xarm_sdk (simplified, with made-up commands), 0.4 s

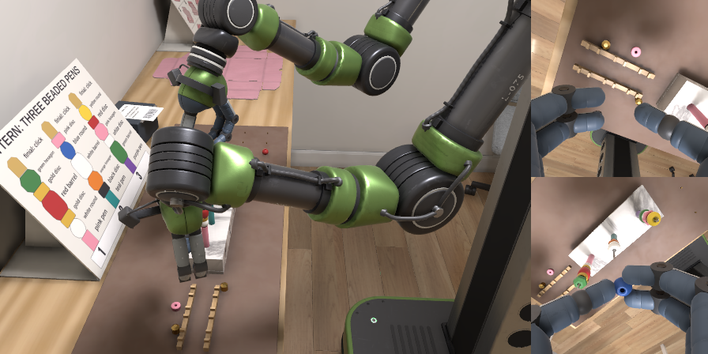R 567 131 221, -2 -4 -100, -59 -81 4, 5, tips 0 -11 129, 12 11 131, -12 11 131. L 574 327 134, 0 0 -100, 35 -94 0, 24, tips 0 21 129, 12 -20 131, -12 -20 130. Base. Camera 423 858 666, 5 -82 -57, -100 -6 0
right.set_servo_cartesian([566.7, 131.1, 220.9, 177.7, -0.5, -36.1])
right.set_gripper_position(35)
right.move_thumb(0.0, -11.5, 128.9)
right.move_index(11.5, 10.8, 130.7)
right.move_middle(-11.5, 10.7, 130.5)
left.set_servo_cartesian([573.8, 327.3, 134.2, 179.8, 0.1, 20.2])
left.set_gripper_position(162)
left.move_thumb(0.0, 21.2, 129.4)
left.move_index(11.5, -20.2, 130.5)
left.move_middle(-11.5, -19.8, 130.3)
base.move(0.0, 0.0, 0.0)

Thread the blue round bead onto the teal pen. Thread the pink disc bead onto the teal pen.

right.set_servo_cartesian([568.8, 140.4, 202.6, 179.9, -0.2, -39.9])
right.set_gripper_position(0)
right.move_thumb(0.0, -8.6, 127.4)
right.move_index(11.5, 8.5, 129.8)
right.move_middle(-11.5, 8.4, 129.6)
left.set_servo_cartesian([573.7, 332.2, 134.1, 179.9, 0.1, 20.0])
left.set_gripper_position(163)
left.move_thumb(0.0, 21.2, 129.3)
left.move_index(11.5, -20.2, 130.4)
left.move_middle(-11.5, -19.9, 130.2)
base.move(0.1, 0.2, 0.0)
